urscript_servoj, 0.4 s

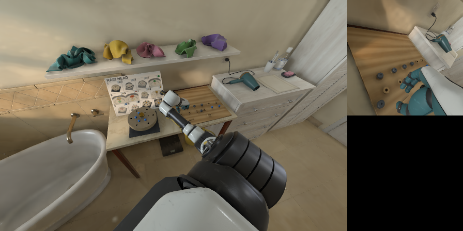R joints 13 30 87 -10 -96 82, 413 -538 954, 0 -5 -100, 1 -100 5, 27, tips 15 26 124, 23 67 125, 6 68 125, -10 40 66, -21 40 59. Torso joints 458. Base. Head -47 48. Camera 45 -63 1558, 46 -49 -74, -73 -68 0
servoj([0.2214, 0.5319, 1.5159, -0.1804, -1.6756, 1.4298])
rq_move(184)
set_thumb([0.015, 0.026, 0.124])
set_index([0.023, 0.067, 0.125])
set_middle([0.006, 0.068, 0.125])
set_ring([-0.010, 0.040, 0.066])
set_little([-0.021, 0.040, 0.059])
set_torso([0.458])
set_base([0.000, 0.000, 0.0000])
set_head([-0.8203, 0.8372])

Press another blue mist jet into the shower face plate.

servoj([0.2236, 0.5380, 1.5002, -0.1701, -1.6629, 1.4306])
rq_move(185)
set_index([0.024, 0.068, 0.126])
set_middle([0.006, 0.067, 0.125])
set_base([0.003, -0.015, 0.0010])
